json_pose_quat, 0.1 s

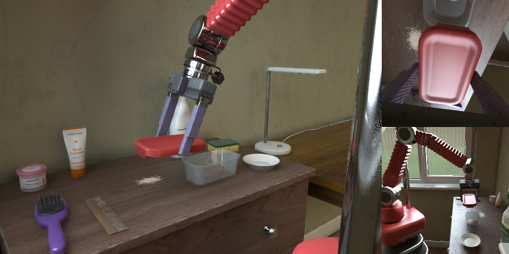R 329 456 126, -23 30 -93, -71 -70 -5, 97. Camera -411 302 349, 96 14 -23, 14 -99 -1
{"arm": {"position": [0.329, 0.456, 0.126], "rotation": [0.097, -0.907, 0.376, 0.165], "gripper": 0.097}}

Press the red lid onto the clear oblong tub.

{"arm": {"position": [0.357, 0.416, 0.123], "rotation": [0.110, -0.906, 0.373, 0.167], "gripper": 0.091}}
